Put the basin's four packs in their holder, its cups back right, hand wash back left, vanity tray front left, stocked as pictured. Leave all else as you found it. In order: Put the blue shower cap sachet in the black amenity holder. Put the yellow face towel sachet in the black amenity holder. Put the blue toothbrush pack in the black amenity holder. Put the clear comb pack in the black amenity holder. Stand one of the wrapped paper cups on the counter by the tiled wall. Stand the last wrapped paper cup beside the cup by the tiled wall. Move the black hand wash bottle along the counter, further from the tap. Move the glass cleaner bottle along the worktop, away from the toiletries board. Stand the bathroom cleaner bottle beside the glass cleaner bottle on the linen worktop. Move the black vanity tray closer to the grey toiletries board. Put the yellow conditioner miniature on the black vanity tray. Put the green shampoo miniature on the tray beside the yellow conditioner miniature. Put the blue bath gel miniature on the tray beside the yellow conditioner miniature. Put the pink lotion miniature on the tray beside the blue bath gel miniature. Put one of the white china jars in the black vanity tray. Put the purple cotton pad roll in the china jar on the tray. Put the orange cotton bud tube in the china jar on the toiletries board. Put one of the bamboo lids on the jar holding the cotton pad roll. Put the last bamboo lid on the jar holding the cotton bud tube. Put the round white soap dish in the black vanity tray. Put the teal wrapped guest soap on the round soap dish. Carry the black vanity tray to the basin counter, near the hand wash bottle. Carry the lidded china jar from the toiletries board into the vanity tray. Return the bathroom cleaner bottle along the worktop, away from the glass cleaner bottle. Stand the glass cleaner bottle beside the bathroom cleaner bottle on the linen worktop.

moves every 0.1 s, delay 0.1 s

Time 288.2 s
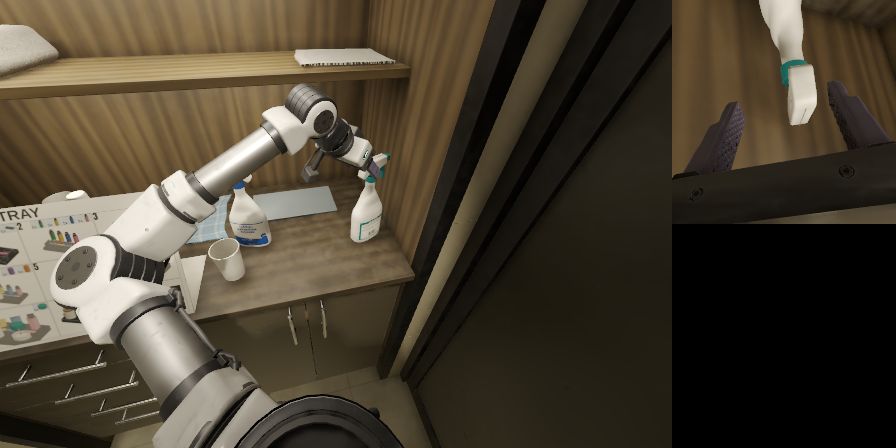C543 R513577378544573552424500565071e424569295

hold
R502505508500501500500
R504511515500503500500
R506516519499504501500
R507517519499503501500
R509516516
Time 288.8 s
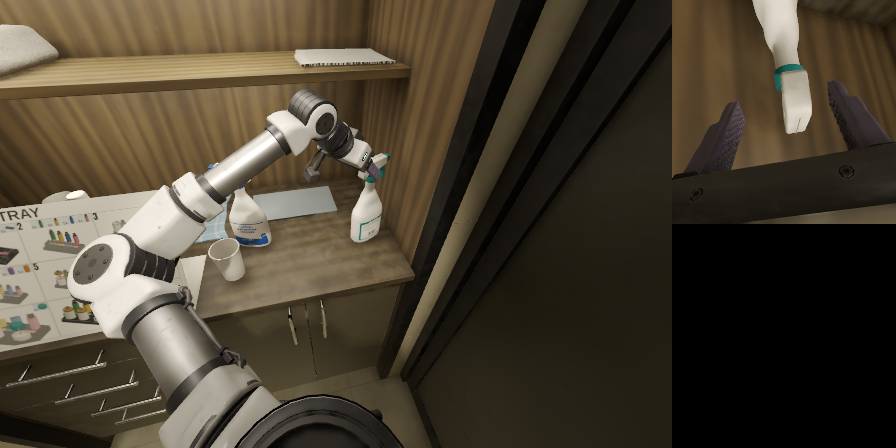C543 R515583385546574549427500568071e427572300

R509515513500501500500
R509515512
R509515510
R509515509
R507512508
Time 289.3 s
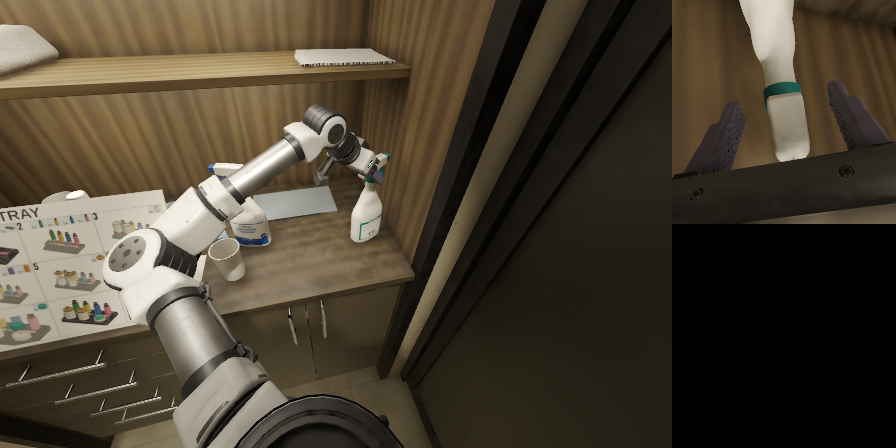C543 R520591391546574549427500569071e431576304

R505508505
hold
hold
R499499500500500500460
R500500500500500500460
R500500500500500500460
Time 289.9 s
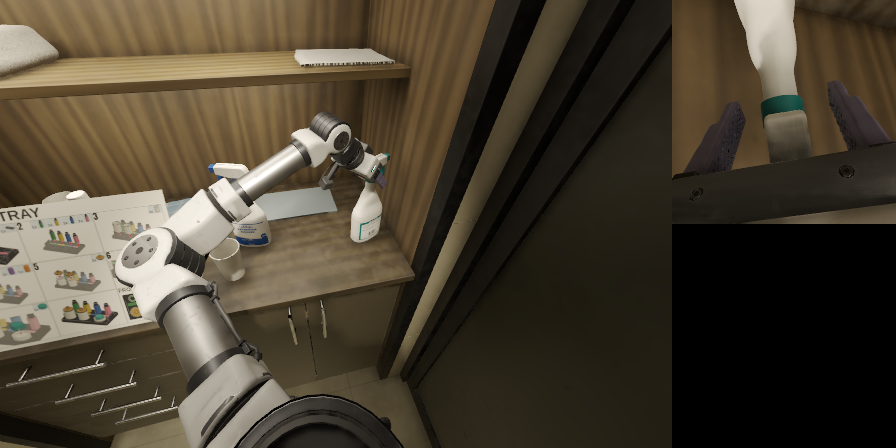C543 R521593393546574548427500569071e432576305

hold
R500500500500500500466
hold
hold
R499500500
